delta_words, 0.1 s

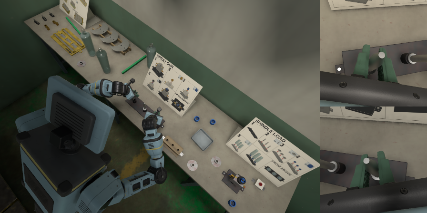R 57 1091 475, 25 71 66, 93 1 -37, 15. L -95 1079 616, 51 82 27, 47 0 -88, 15. Base. Camera 1190, 6 90 44, 100 -7 0

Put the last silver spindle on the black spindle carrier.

R left 1 down 1 near 4 tipaway 3 tipright 1 close 15 L right 0 close 15 B500500500
